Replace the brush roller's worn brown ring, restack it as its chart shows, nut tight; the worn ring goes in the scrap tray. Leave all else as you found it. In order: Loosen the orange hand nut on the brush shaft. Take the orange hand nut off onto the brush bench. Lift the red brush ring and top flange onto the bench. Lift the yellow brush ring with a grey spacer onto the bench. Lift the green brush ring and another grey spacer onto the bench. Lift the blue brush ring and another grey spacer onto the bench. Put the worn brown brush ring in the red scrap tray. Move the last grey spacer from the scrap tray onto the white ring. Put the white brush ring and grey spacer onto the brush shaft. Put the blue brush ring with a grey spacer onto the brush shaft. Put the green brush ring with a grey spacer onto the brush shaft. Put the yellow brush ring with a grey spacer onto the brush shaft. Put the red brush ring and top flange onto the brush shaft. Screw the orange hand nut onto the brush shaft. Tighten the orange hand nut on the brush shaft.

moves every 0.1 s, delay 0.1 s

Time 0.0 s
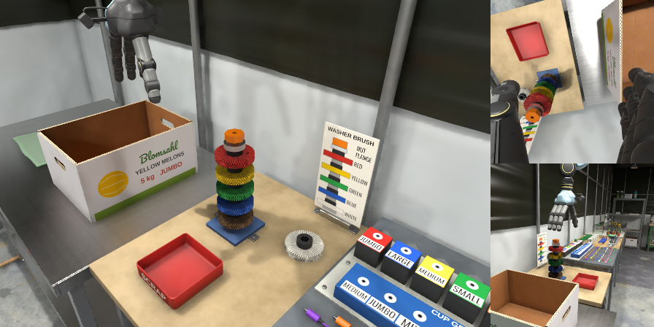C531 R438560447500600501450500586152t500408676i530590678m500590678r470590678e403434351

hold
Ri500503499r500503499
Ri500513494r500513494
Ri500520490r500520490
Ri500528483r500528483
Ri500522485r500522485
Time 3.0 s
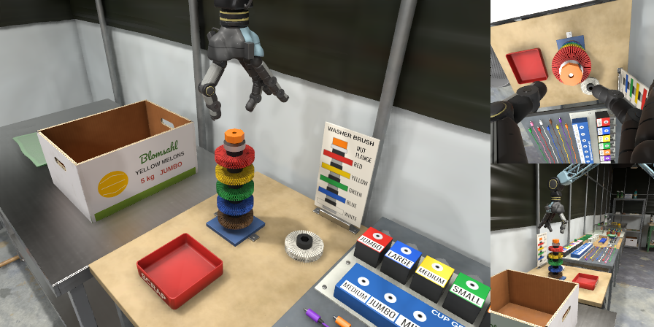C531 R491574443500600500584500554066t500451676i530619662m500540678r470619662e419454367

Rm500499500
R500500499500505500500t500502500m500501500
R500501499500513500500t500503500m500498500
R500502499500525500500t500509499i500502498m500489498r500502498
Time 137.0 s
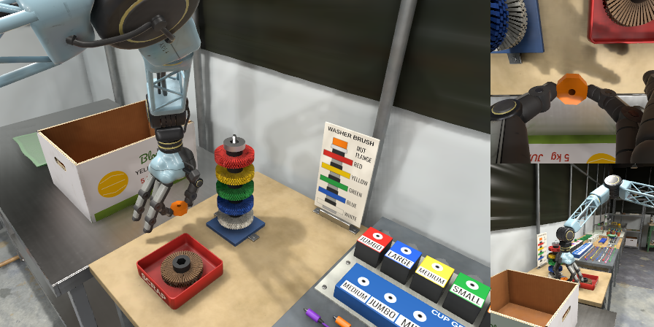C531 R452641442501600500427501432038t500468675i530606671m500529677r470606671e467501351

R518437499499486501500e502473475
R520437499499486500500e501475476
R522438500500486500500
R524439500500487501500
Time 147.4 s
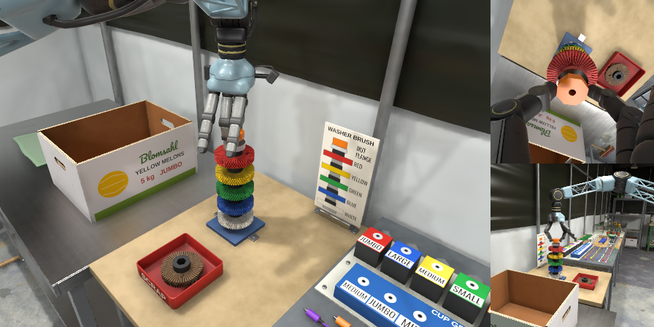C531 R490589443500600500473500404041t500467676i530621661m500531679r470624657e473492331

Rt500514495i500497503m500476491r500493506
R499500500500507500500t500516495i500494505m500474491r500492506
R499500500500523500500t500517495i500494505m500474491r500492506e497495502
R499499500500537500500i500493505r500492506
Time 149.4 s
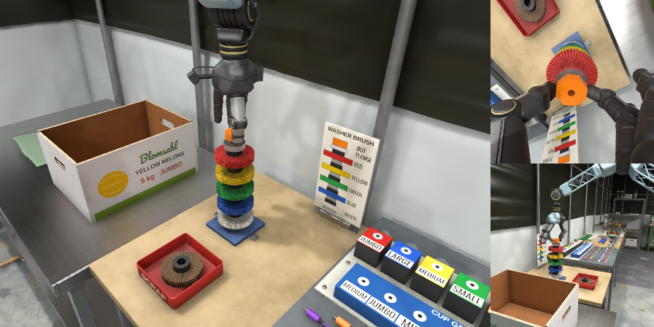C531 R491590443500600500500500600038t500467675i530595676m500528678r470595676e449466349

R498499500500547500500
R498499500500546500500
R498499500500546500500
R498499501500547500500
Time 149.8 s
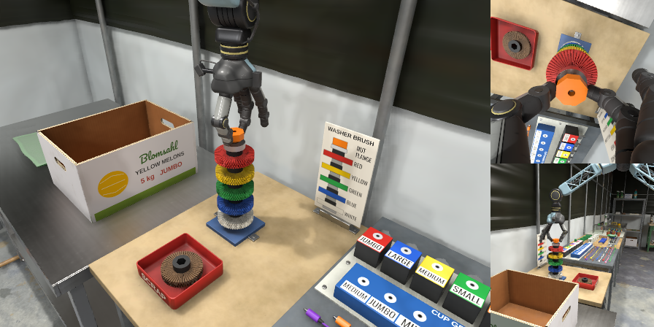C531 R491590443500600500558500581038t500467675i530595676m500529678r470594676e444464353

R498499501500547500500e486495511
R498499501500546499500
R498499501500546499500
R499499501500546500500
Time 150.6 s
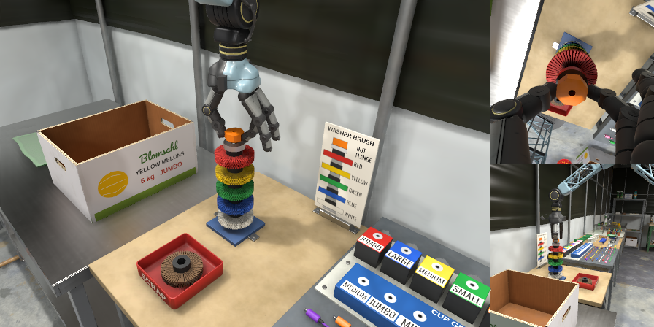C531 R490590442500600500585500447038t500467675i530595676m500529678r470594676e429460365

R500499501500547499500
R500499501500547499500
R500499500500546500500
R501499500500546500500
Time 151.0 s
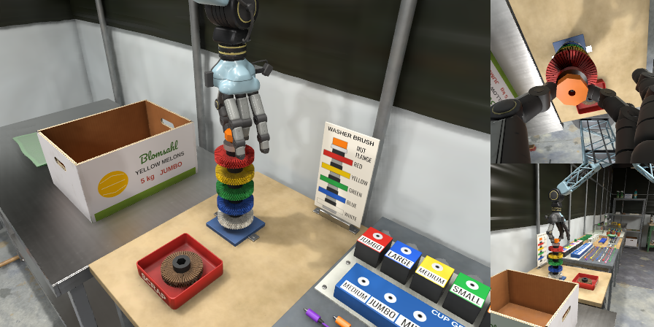C531 R490590443500600500530500405038t500467676i530595676m500529678r470594676e422460370

R501499500500546499500t500513497m500481494e487501511
R501499499500542499500t500504499m500493498
R501499499500536500500t500499500m500501500
R501499499500526500500
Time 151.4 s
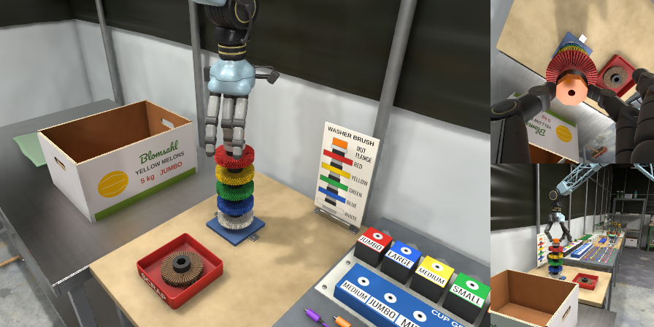C531 R490590443500600500473500404040t500466676i530595676m500529678r470594676e418460374

R501499499500513500500m500501500
R500500499500488500500t500499500
R500500500500465500500t500497500i500502499m500503500r500502499
R500500499500455500500t500493500i500511494m500508500r500511495
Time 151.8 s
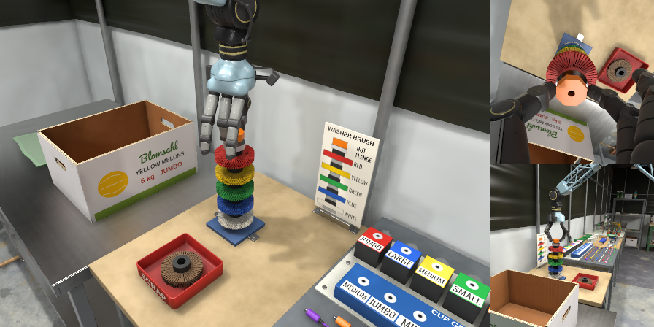C531 R490590443500600500480500402044t500464676i530595676m500532678r470594676e418460374

R500500499500453500500t500491500i500517491m500510500r500520489
R500500500500453500500t500491500i500517490m500507500
R500500501500453500500t500497500i500515490m500502500r500515490
R500500500500454500500t500501500i500513490r500512491
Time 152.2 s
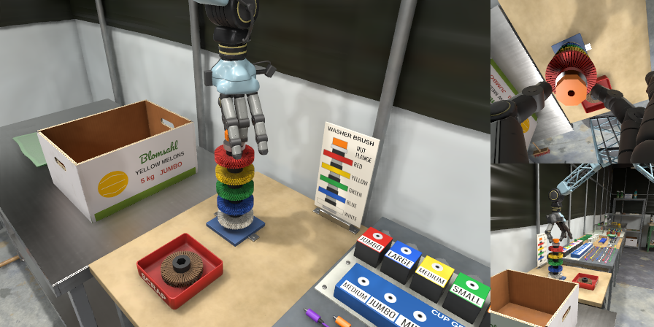C531 R490590443500600500542500409060t500456676i530611667m500540678r470612666e423460370

R501499500500454501500i500510492r500510493e518501485
R501499500500454501500i500507494r500506495
R501500500500454501500i500504497r500503497
R499501500500454500500
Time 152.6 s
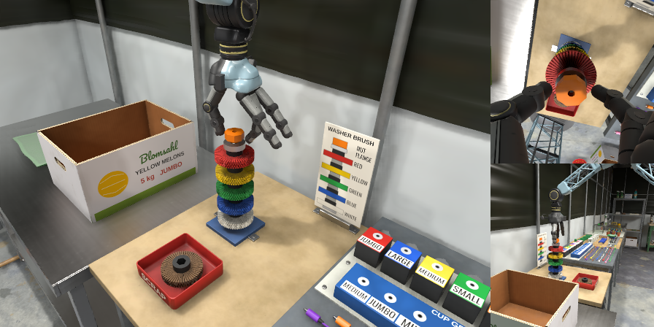C531 R491590443500600500594500467058t500458676i530624657m500540678r470623658e431460363

R499500500500454500500
R500500500500454501500
R500500500500454501500r500501500
R500500500500454501500e517505486
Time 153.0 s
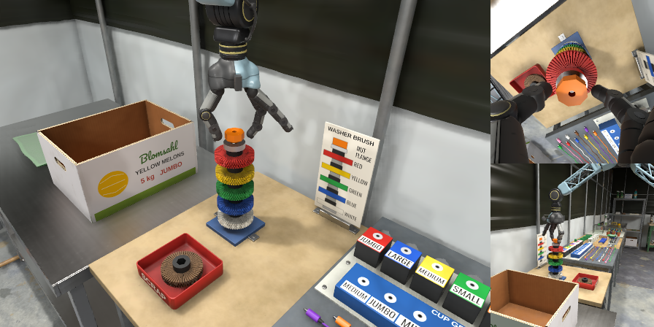C531 R491590443500600500596500528058t500458676i530625657m500540678r470624657e436461360

R499500501500454500500
R500500500500454500500
R499500500500454501500
R499500500500455501500
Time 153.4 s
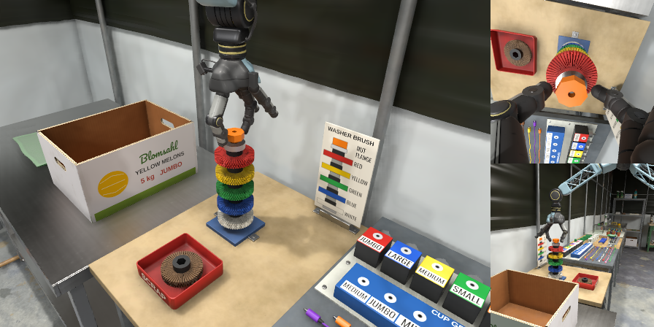C531 R490590443500600500547500588058t500458676i530625657m500540678r470625657e444464353

R500500500500454501500
R499500500500454500500e516508488
R500500500500454500500
R500500499500454500500
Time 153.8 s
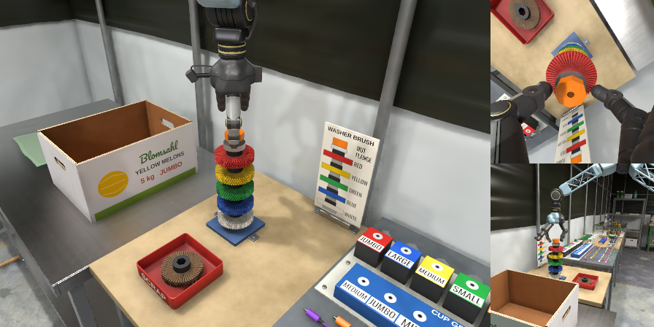C531 R490590443500600500488500599058t500458676i530625657m500540678r470625657e449466349

R500500500500455501500
R499500500500456501500
R500501500500456500500
R499500500500456500500e513511490
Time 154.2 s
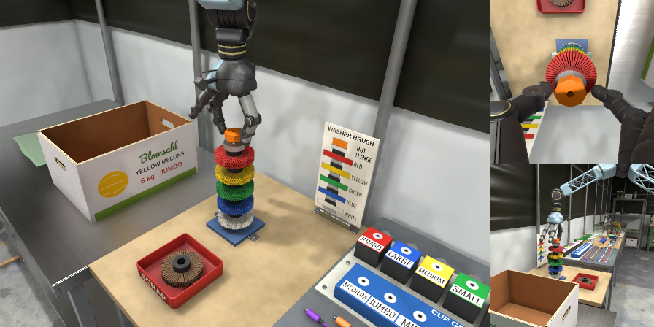C531 R490590443500600500427500569058t500458676i530625657m500539678r470625657e454470345

R499500499500456500500
R500500499500456500500
R500500500500456500500
R499500500499456501500
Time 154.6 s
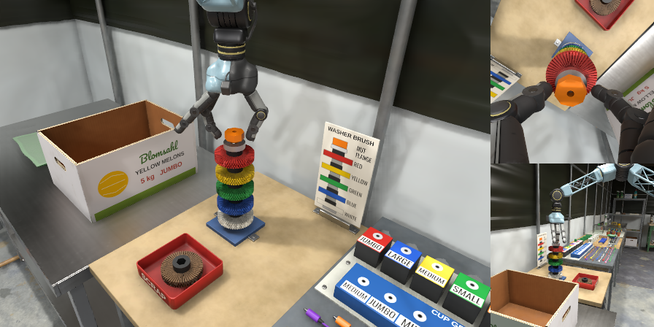C531 R490590443500600500400500508058t500458676i530625657m500539678r470625657e460474340

R501500499500456500500e513514491
R501500499500456500500e516518488
R500500499500457500500e517522488
R500500501500458500500t500502500m500498500e515521490
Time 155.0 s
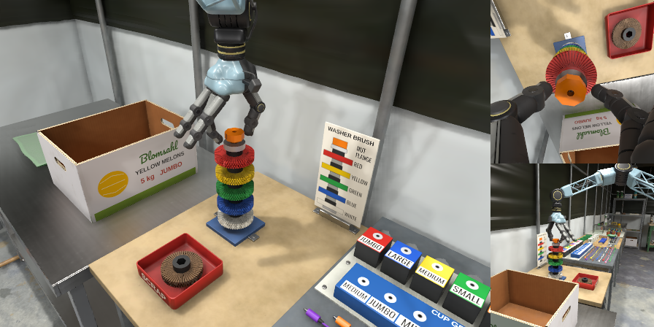C531 R490590442500600500417500444058t500458676i530625657m500539678r470625657e465481336

R500500500500458500500t500505500m500495500
R500500500500458500500t500508500m500492500e514523492
R500500500500466500500t500511500m500489500e514525493
R501501500500483501500t500504500m500499500
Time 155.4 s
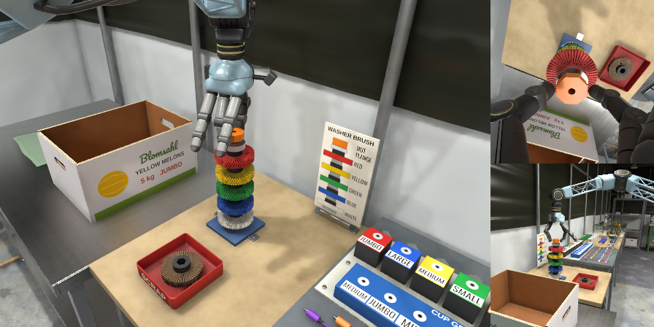C531 R490590443500600500471500404044t500464676i530625657m500532678r470625657e473492331

Rt500505499i500498502m500493498r500499501
R499500500500500500500t500509497i500494505m500483495r500495504
Rt500516495i500493506m500474491r500492507
R500500500500508500500t500517495i500493506m500474491r500492506
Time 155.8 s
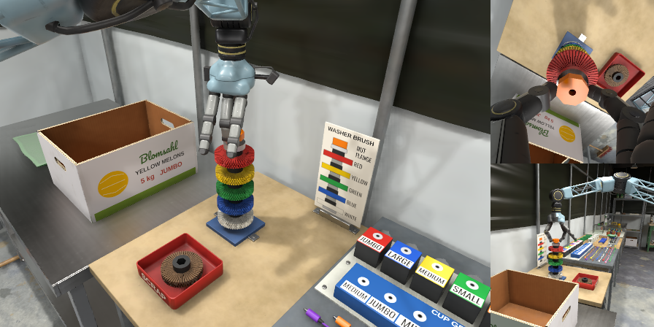C531 R490590443500600500475500403040t500467676i530621660m500530678r470622659e473493331

R500499500500525499500t500518495i500492506m500474491r500492506e497494502
R500499500500538499500i500492506r500492506
R499500500500543500500i500492506r500492505
R499500499500543500500i500492505r500492505
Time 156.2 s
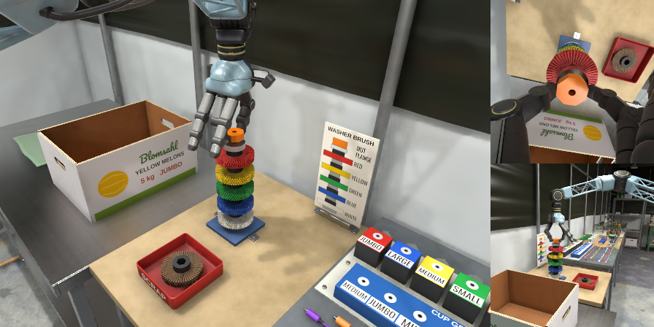C531 R490590443500600500432500427038t500467675i530612668m500529677r470611668e471489333

R499500499500543500500t500517495r500492505e480470513
R499500499500544500500i500497502r500492505e475465517
R499499499500544500500i500496502r500492504
R499499499500544500500
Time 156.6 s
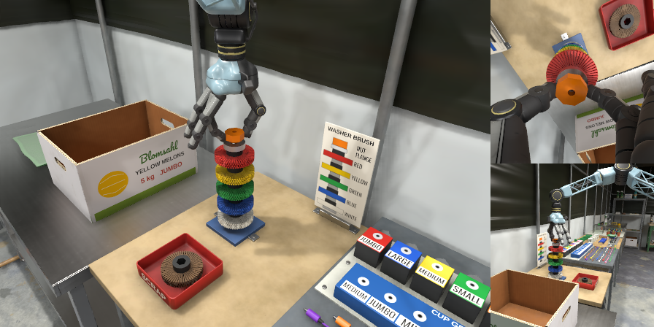C531 R490590443500600500403500476038t500466676i530606671m500528677r470603673e465480337

R499499499500545500500
R498500499500545500500t500519495i500497502m500476492r500496502
R498500499500544500500t500518495i500496502
R498500499500544500500e489491508
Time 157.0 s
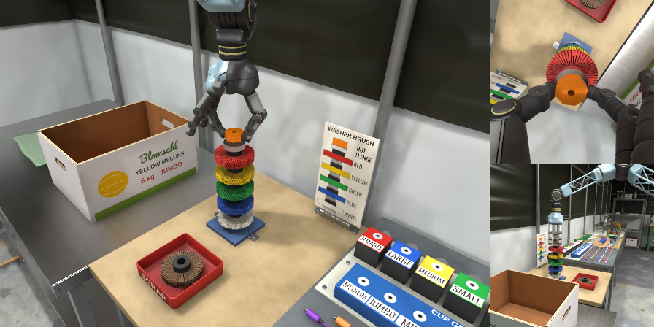C531 R490590443500600500409500543038t500466676i530601674m500528677r470597675e459474341

R498499499500544500500i500499500
R498500499500544500500i500499500
R498500499500545500500
R497499499500546500500t500519495i500497501
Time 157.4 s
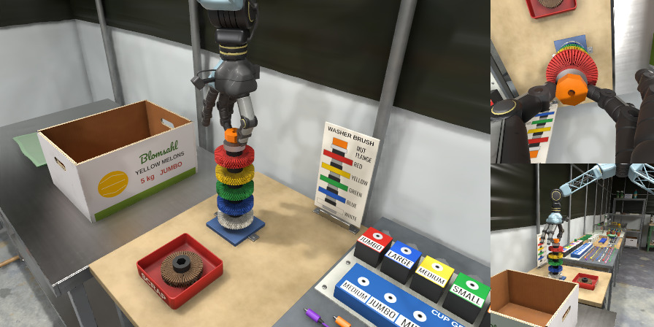C531 R491590443501600500456500590038t500466676i530598675m500528677r470595677e454470345

R497500499500546500500
R497500500500546500500e488493510
R497499500500546500500
R498500500500546500500
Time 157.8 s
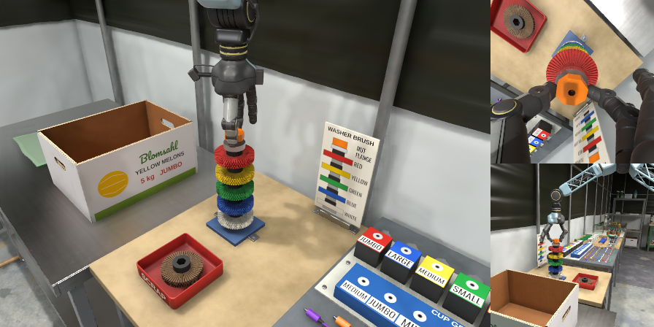C531 R491590443500600500533500594038t500467676i530596676m500529678r470595677e447465351

R497500501500546500500
R498499501500546500500
R498499501500546500500
R498499501500547500500
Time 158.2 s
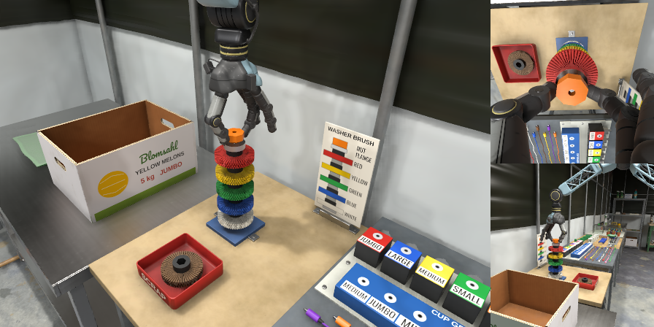C531 R491590442500600500582500558038t500467676i530595676m500529678r470595677e442463355

R498499502500547500500
R499499502500546500500e487497511
R499499501500546499500
R500499501500546499500
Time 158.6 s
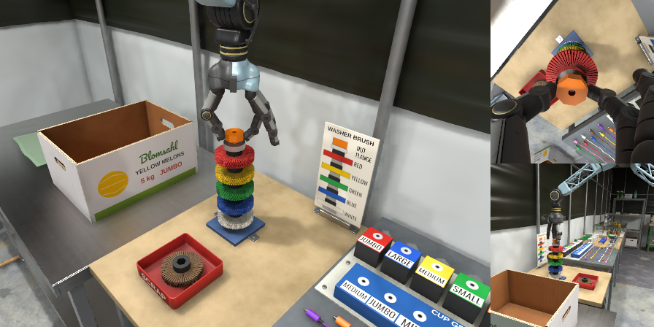C531 R490590442500600500598500482038t500467676i530595676m500529678r470595677e434460361

R500499501500546499500
R500499501500546500500
R500499501501546500500
R501499501500546499500
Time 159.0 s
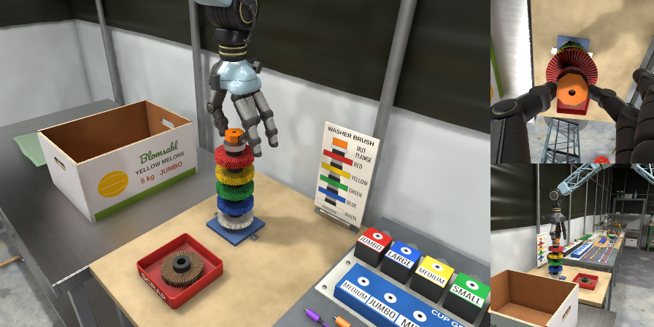C531 R490590442499600500570500429038t500467676i530595676m500529678r470595677e429460366

R501499500500547499500e486500511
R501499500500547499500
R501499500500545500500t500512496i500499500m500482494
R501499500500541500500t500504499i500499500m500495499
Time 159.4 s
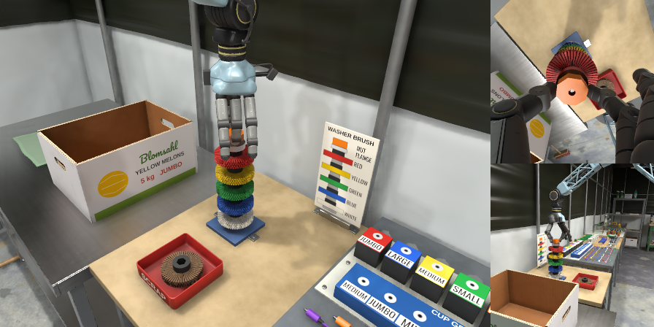C531 R490590443500600500498500400038t500467676i530595676m500529678r470595677e421460372

R501499499500536499500t500499500i500501500m500501500
R501499498500525499500i500501500
R500500499t500499500m500501500
R500500499499485500500m500501500
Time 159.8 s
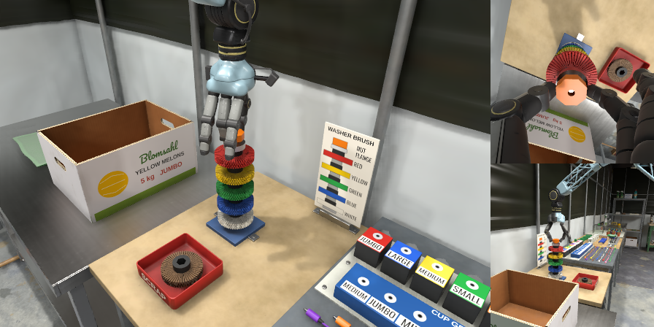C531 R490590443501600500462501408042t500465676i530596676m500531678r470595677e417460375

R500500499499464500500t500497500m500503500
R501500500500455501500t500493500i500511494m500507500r500511494
R500500500500453501500t500492500i500517491m500508500r500517491
R500500499500454500500i500522486r500519489e517498485
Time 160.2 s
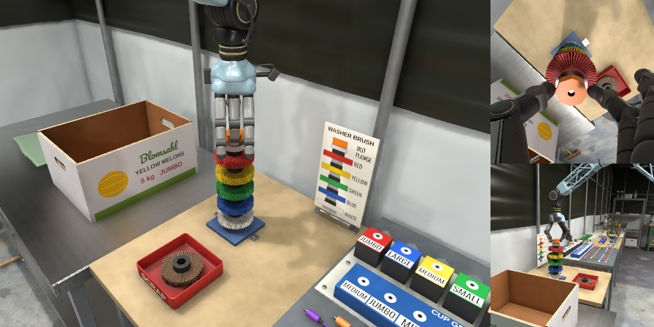C531 R490590443500600500523500403053t500460676i530605671m500537678r470604672e422460371

R500500500500454500500t500498500i500516489r500516489
R501500500500454501500i500511491r500512491
R501500501500454501500t500501500i500507494r500510492
R500500500501455501500i500505496
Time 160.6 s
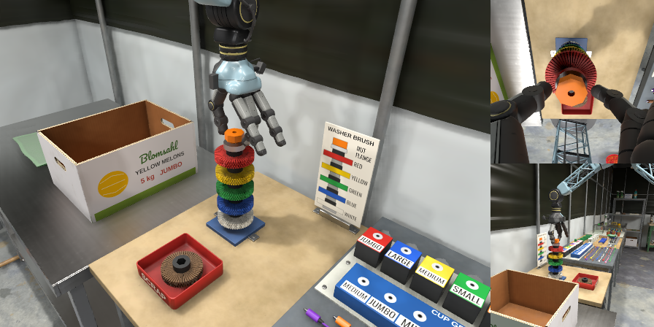C531 R491590443500600499580499441059t500457676i530622660m500539678r470622660e429460365

R499500500501455501500r500503497
R500500500500454500500
R500500501500454500500
R499500500500454500500r500503497
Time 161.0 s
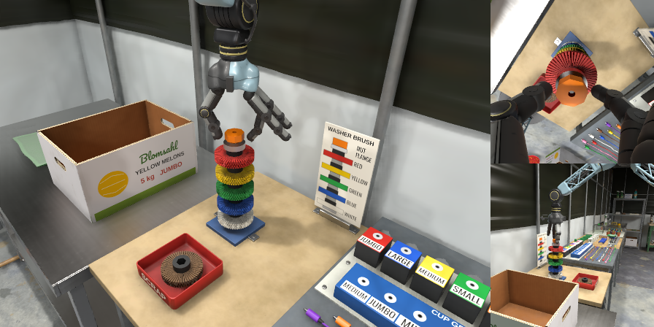C531 R490590443500600500600500506058t500458676i530625657m500540678r470621660e435461360

R500500499500454501500e517505486
R500500500500455501500r500505496
R500500501500455500500
R499500500500454500500r500503497
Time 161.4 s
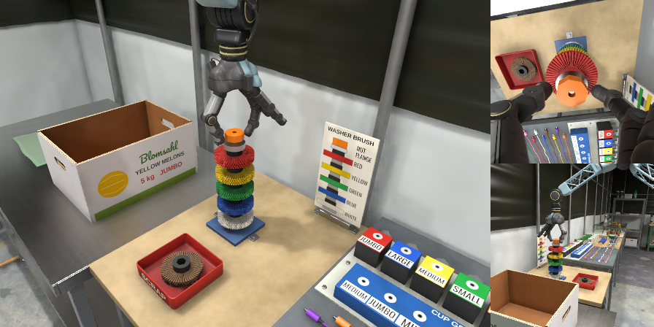C531 R491590443500600500578500563058t500458676i530625657m500540678r470624658e440463356

R499500500500454500500
R500500500500455501500e517508488
R500500500500455501500
R500500500500454500500
